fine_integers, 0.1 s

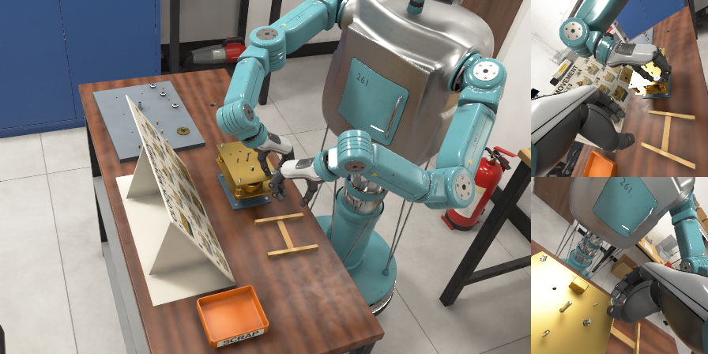R 481 -10 971, -5 4 -100, -88 47 7, 14, tips 16 32 125, 24 61 125, 6 61 125. L 559 123 1031, -1 0 -100, -42 91 0, 33, tips 16 -23 124, 21 -71 126, 4 -71 126. Base. Camera 1267 646 1892, -55 -48 -68, -73 67 12
48147,-954,97101,15953,-26754,-996,1414,1559,3178,12451,2357,6112,12527,624,6071,12548,55868,12341,103075,6697,-30641,-11,3334,1558,-2273,12444,2086,-7102,12568,422,-7111,12551,0,0,0

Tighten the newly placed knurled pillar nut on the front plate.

48272,-1035,96999,16480,-26458,-645,1055,1564,3325,12399,2388,5844,12520,625,5751,12549,55860,12321,103077,6696,-30641,0,3386,1540,-2186,12458,2094,-7111,12586,423,-7129,12557,-9,-15,-2
